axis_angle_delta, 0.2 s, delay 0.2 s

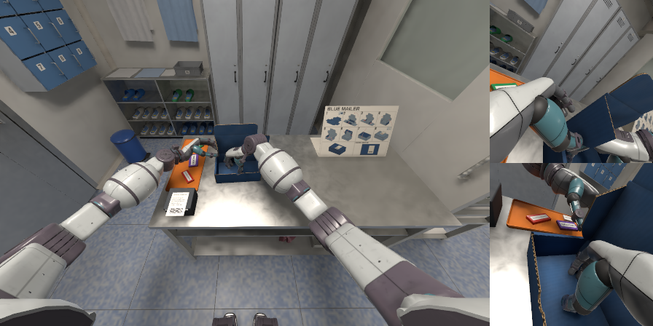R 730 59 823, -5 2 -100, 60 80 -2, 47, tips 22 24 153, 30 92 154, 5 91 153. L 775 163 923, 7 -93 -35, -100 -7 -1, 51, tips 21 -20 154, 30 -91 154, 6 -91 154. Base. Head 0 48. Camera 122 0 1533, 67 0 -74, 0 -100 0

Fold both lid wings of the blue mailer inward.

right position: -0.2 -0.2 -1.6; rotation: -0.43 0.90 -0.01 2.1; gripper: 5.0; thumb: 0.0 -0.1 0.1; index: 0.0 0.0 0.0; middle: 0.0 0.7 0.3
left position: 0.2 0.0 -0.3; rotation: -0.02 0.90 0.43 0.2; gripper: 4.7; thumb: 0.0 -0.4 -0.1
base: 0.0 0.0 0.0
head: 0.1 0.0
